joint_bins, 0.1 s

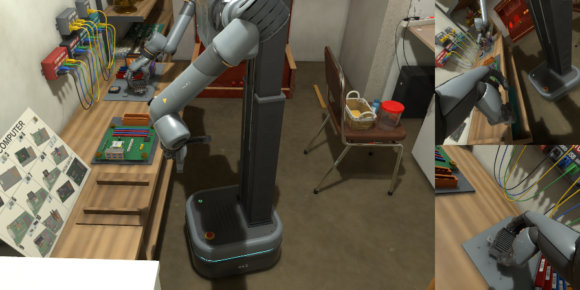R joints -27 82 -32 115 -12 -19 85, 374 -377 63, 2 0 -100, 100 9 2, 49, tips 15 14 124, 27 80 125, 6 80 124, -13 41 58. L joints 9 114 -49 122 147 -44 -110, 287 381 157, 0 0 -100, 1 100 0, 16, tips 17 -24 108, 26 -69 109, 6 -44 75, -13 -40 66. Torso joints 763. Base. Camera 365 1248 872, -18 -78 -60, -97 23 0

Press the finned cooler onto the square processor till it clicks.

134 129 123 135 133 118 127 92 128 128 128 128 128 128 128 128 128 128 128 128 128 128 128 128 128 128 128 43 128 128 128 128 128 128 128 128 128 128 128 128 128 128 128 128
